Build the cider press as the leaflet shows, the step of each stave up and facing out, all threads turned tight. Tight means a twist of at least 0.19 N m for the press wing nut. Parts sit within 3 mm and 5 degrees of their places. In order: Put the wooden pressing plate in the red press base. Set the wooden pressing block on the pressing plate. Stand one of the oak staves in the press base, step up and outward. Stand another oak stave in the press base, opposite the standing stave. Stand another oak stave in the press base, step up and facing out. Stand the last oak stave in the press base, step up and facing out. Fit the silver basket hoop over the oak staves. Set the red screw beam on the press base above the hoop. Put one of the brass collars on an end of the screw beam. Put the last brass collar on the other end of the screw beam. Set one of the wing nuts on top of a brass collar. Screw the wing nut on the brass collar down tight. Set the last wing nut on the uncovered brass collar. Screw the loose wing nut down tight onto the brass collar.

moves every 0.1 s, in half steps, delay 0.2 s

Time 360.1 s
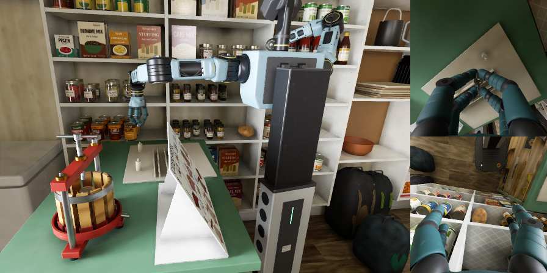C518 R591536614500600500406500467112t519434631i519566631m481566631r481434631e657457583 L417580546499600500544500590000t519505630i519492631m481495631r481508630e459514482

L516430375
L510430377
L502430375
L493432376e545476452
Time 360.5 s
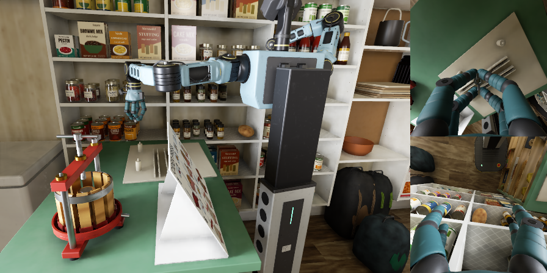C518 R591536614500600500406500467112t519434631i519566631m481566631r481434631e657456583 L419568525499600501544499590000t519505630i519492631m481495631r481508630e469518466

L483430376e540446456
Re500502500 L473430378e532426466
L463428382t500475483r500463470e521432481
L455426388e508438494
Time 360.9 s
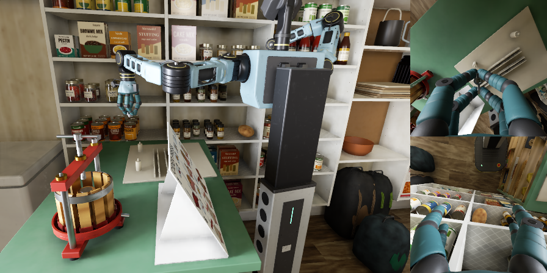C518 R591536614500600500406500467112t519434631i519566631m481566631r481434631e657456583 L419557505500600501543499590000t519505630i519492631m481495631r481508630e477516457

L446432392e496438508
L437434397e483440521
L431436402e470450535
L436444417
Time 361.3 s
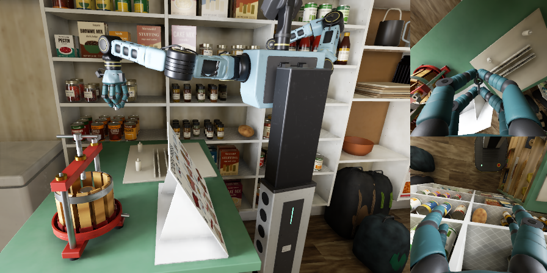C518 R591536614500600500406500467112t519434631i519566631m481566631r481434631e657456584 L411546486501600501543499590000t519505630i519492631m481495631r481508630e479505454

L450460437
L467476459
hold
L496494491
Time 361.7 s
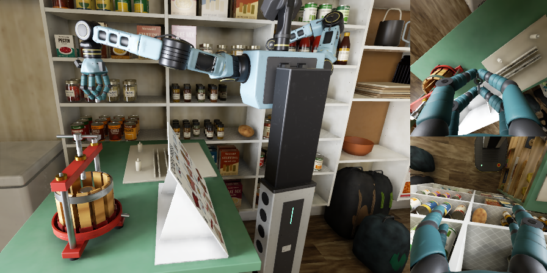C518 R591536614500600500406500467112t519434631i519566631m481566631r481434631e657456583 L400536471501600501544499590000t519505630i519492631m481495631r481508630e474498460

hold
hold
hold
hold
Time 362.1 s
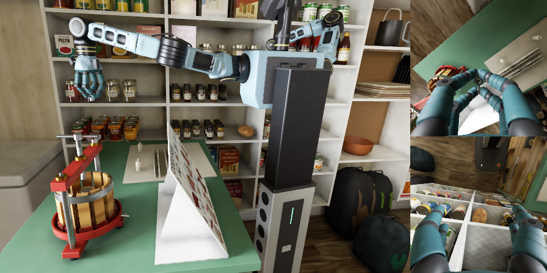C518 R591536614500600500406500467112t519434631i519566631m481566631r481434631e657457583 L398535469500600500543500590000t519505630i519492631m481495631r481508630e472497462

hold
hold
L503500501
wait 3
B499500500
Lt499475484m500538466 B493502504
B482505510
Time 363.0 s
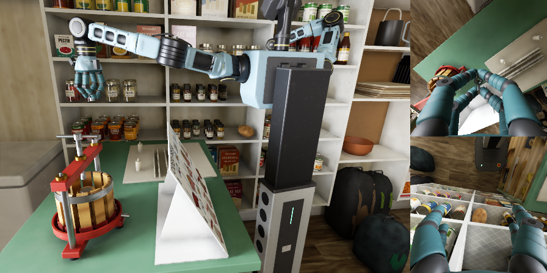C518 R591536614500600500406500467112t519434631i519566631m481566631r481434631e657456583 L398535469500600500543500590000t519505630i519492631m481495631r481508630e472497462

B468508518
B456511524
B448513529
B443514531
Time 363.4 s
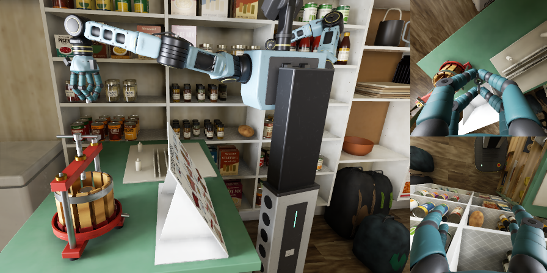C518 R588537606500600499407500463112t519434631i519566631m481566631r481434631e656456578 L400535454500600499540501592000t518505630i519492631m481495631r481508630e474497452

B440514533
B441514532
B447513529
B455512525
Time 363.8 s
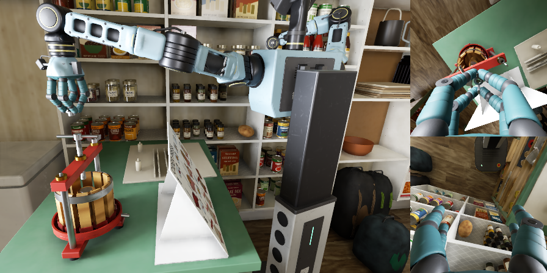C518 R582536577500600500411500454112t519434631i519566631m481566631r481434631e652456559 L410535408500600500531500595000t518505630i519492631m481495631r481508630e483497417

B465509520
B477506513
B490502506
hold
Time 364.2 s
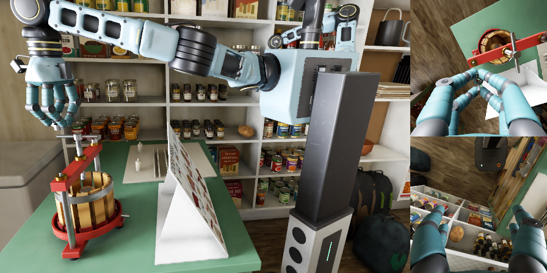C518 R580536558500600501414500448112t519434631i519566631m481566631r481434631e651457544 L420535377500600501524499597000t518505630i519492631m481495631r481508630e493497389

hold
hold
hold
hold
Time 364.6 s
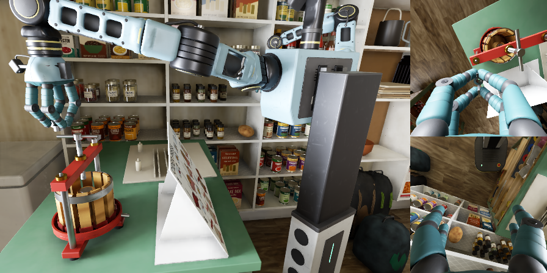C518 R580537559500600500415500448112t519434631i519566631m481566631r481434631e650457542 L420535377500600500524500597000t518505630i519492631m481495631r481508630e495497385

hold
hold
Lt500476484i500540467r500462469
hold
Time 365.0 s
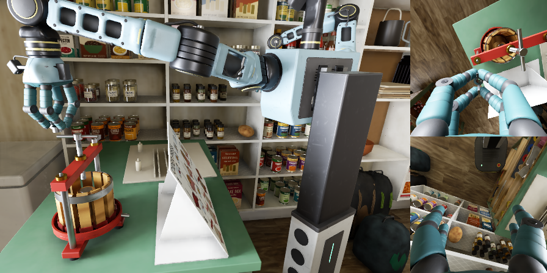C518 R580536558500600500415500448112t519434631i519566631m481566631r481434631e650456542 L421535376500600500524500597000t518505630i519492631m481495631r481508630e495497385

hold
hold
hold
L503500498500488500500
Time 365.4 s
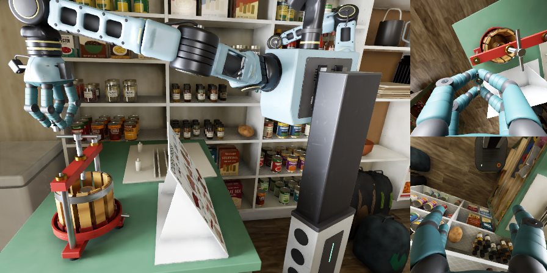C518 R580536559500600500415500448112t519434631i519566631m481566631r481434631e650457542 L421535377500600500524500597000t518505630i519492631m481495631r481508630e495497385

L502502499500474500500
L503504501500456500500
L502506499500444500500
L503508498500434500500
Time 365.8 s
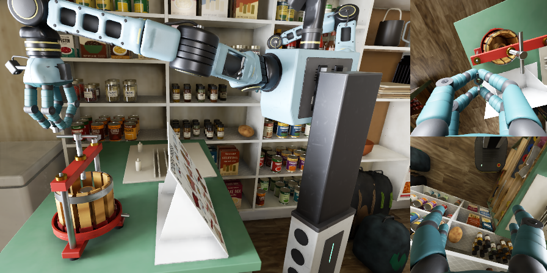C518 R580536558500600500415500448112t519434631i519566631m481566631r481434631e650456542 L420536376500600500515500599000t518505630i519492631m481495631r481508630e495497385

L502508496500428500500
L502508496500424500500
L501508497500422500500
L502508499500422500500e500508500
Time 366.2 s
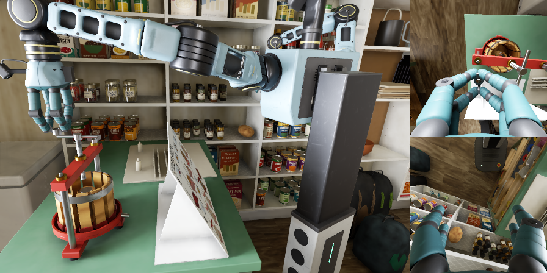C518 R580536558500600500415500448112t519434631i519566631m481566631r481434631e650456542 L420537376501600500477500597000t518505630i519492631m481495631r481508630e495497386

L502510499498424501500
L502510499498424501500
L501510497500424500500
L501508497500422500500
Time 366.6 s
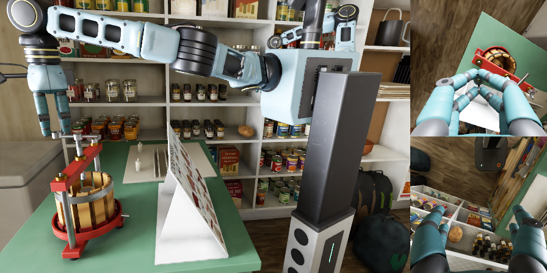C518 R580536558500600500415500448112t519434631i519566631m481566631r481434631e650456542 L420539376500600500437500578000t518505630i519492631m481495631r481508630e495498385

L501508497500422500500
L502508499500422500500
L503510498500424500500e497504499
L503510498500424500500e502508499
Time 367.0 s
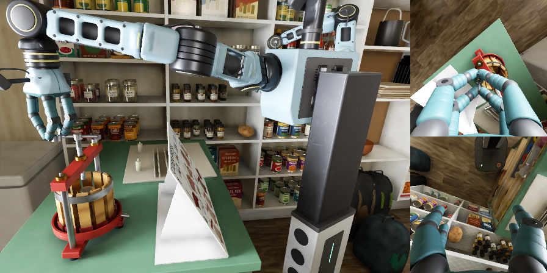C518 R580536558500600500415500448112t519434631i519566631m481566631r481434631e650456542 L419541375500600500410500543000t518505630i519492631m481495631r481508630e494498386

L501508497500422500500t500476485e498508501
L501508497500422500500
L501508497500424500500
L502508499500426500500
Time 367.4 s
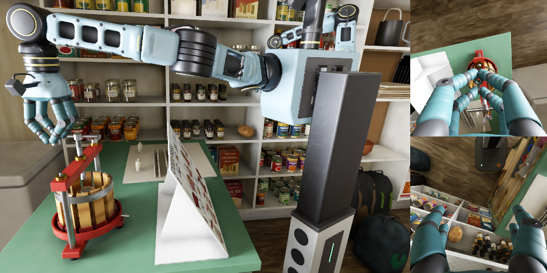C518 R580536558500600500415500448112t519434631i519566631m481566631r481434631e650456542 L419543375500600500400500499000t519505630i519492631m481495631r481508630e494498385

L502508499498430501500
L502506499498440501500
L503504498500454500500
L503502498500470500500
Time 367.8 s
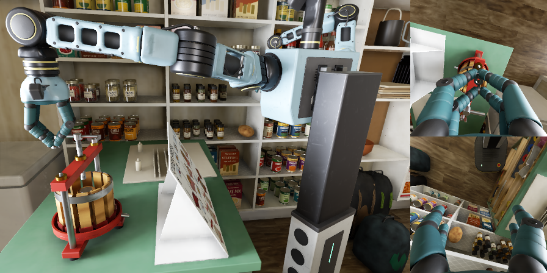C518 R580536558500600500415500448112t519434631i519566631m481566631r481434631e650456542 L419544375500600500409500458000t519505630i519492631m481495631r481508630e494498385

hold
hold
hold
hold
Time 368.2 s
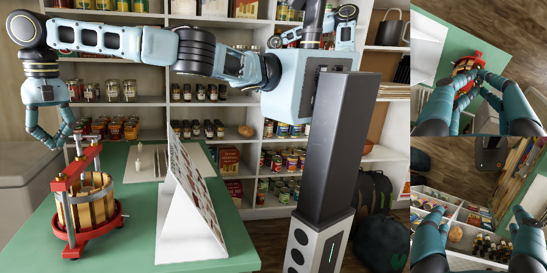C518 R580536558500600500415500448112t519434631i519566631m481566631r481434631e650456542 L419545374500600500418500443000t519505630i519492631m481495631r481508630e494498386

L504512502
L502528503
L502554503
L502570503e505528494
L504566502
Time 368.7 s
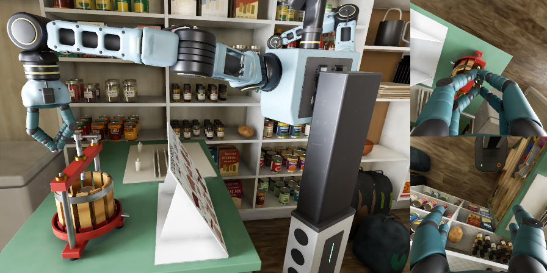C518 R580536558500600500415500448112t519434631i519566631m481566631r481434631e650456542 L419547375500600500418500443000t519505630i519492631m481495631r481508630e494499385

L503550501501500502500
L503534501
L504524499501508502500
L504512499500546500500
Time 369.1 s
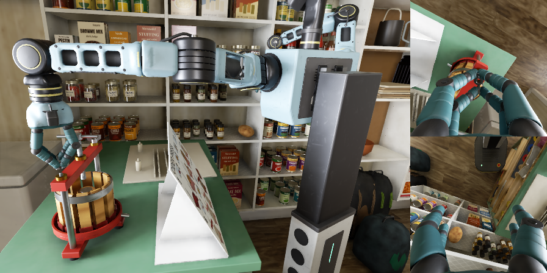C518 R579536558500600500415500448112t519434631i519566631m481566631r481434631e650457542 L418558375500600500418500443000t519505630i519492631m481495631r481508630e495502384

L504506499498592501500
L503502498498624501500
L503502498500640500500e500508500
L502502499500644500500
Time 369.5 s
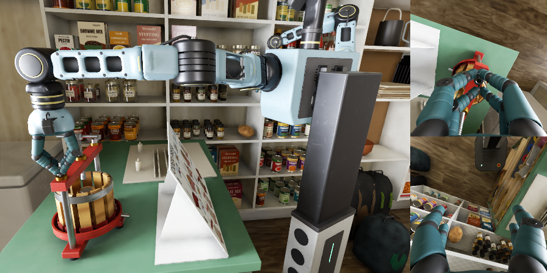C518 R580536558500600500415500448112t519434631i519566631m481566631r481434631e651457542 L419561375500600500407500462000t519505630i519492631m481495631r481508630e495503384

L502502499500646500500
L502502499498646501500
L502500499498638501500e503508498
L502496499499600503500
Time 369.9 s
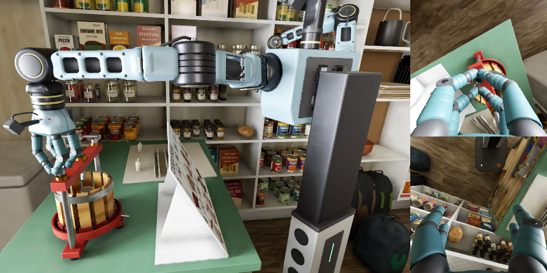C518 R580536558500600500415500448112t519434631i519566631m481566631r481434631e650456542 L419561375500600500409500541000t519505630i519492631m481495631r481508630e495504384

L502492499
hold
L502492499500506500500
hold
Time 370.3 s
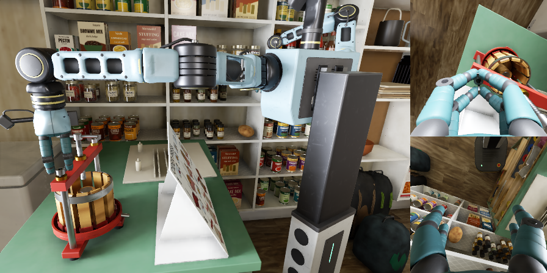C518 R580536558500600500415500448112t519434631i519566631m481566631r481434631e650456542 L419561375500600500450500587000t519505630i519492631m481495631r481508630e495505384

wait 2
L502494499t500482490i500532477m500532477r500469478
Lt500494497i500512494m500512494r500488494
L502482499t500501500i500499500m500499500r500501500
L503472498499496503500t500503500i500497500m500497500r500503500
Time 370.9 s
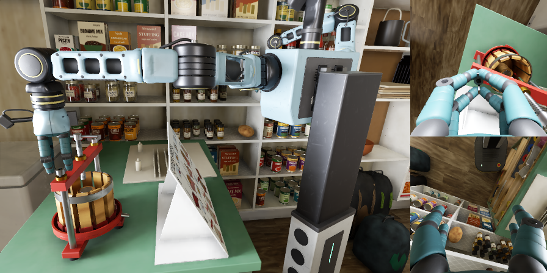C518 R580536558500600500415500448112t519434631i519566631m481566631r481434631e650456542 L419561375500600500453500588000t519506631i519492631m481495631r481508630e495505384

L508468494492474506500t500504500i500495500m500496500r500504500
L517474493483448507500t500518500i500483500m500482499r500517500
L525482490475422510500t500522500i500481500m500478500r500519500
L527488486470406513500t500516500e525478488
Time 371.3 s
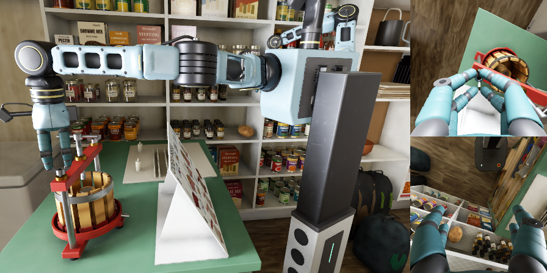C518 R579536558500600500415500448112t519434631i519566631m481566631r481434631e650456542 L419557375499600498446501584007t519510631i519487631m481490631r481512631e496503384

L529492485469396514500m500491500e519480492
L528494484466392514500r500503500e507482500
L526494485466392514500e493482507
L526494485466394514500e486484512
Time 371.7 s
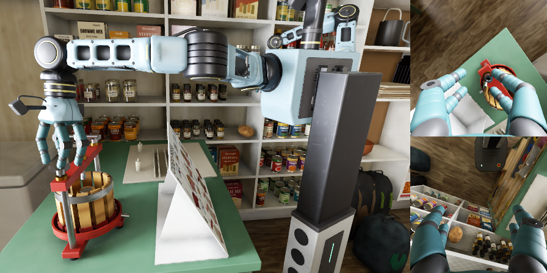C518 R580536558500600500415500448112t519434631i519566631m481566631r481434631e650457542 L423555372498598479410507544043t519529631i519471631m481471631r481529631e501500381

L524496489470406513500e482492512
L520502491475424510500
L513514494485452506500
L504524495
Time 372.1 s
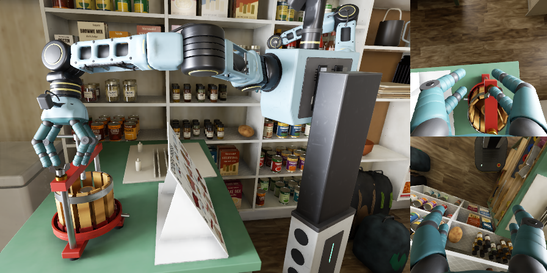C518 R579536558500600500415500448112t519434631i519566631m481566631r481434631e650456542 L427555369508593463401503486043t519530631i519470631m481470631r481530631e499497382

L476522504
L451512514
L454504539
L477502562
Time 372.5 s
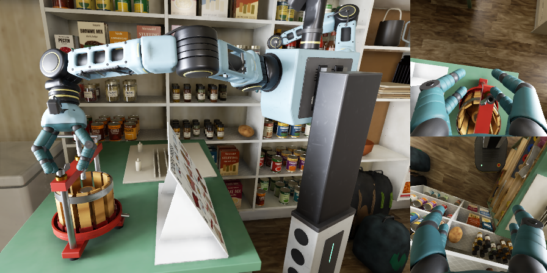C518 R580536558500600500415500448112t519434631i519566631m481566631r481434631e650456542 L426558369512591460404500471043t519530631i519470631m481470631r481530631e496498384

L518500565
L552498552e536488475
L575496514e555486463
L576498477e559488462
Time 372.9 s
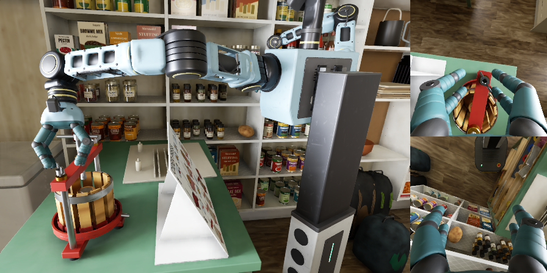C518 R579536558500600500415500448112t519434631i519566631m481566631r481434631e650456542 L422559378512591460404500471043t519530631i519470631m481470631r481531631e491499388

L552498445r500498500e547492473
L516500428
L475500435r500498500
L445500455r500499500
